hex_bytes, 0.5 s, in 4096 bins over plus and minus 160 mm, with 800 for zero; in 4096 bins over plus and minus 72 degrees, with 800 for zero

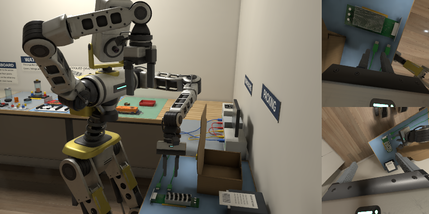R -57 168 819, 0 100 0, 44 0 90, 110. L 42 537 976, -4 96 -29, -99 0 12, 31. Base. Camera 596, 0 27 96, 100 -1 0

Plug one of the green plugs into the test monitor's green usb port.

8008008008008008000007D98019DE7F08EE839B8A800800800
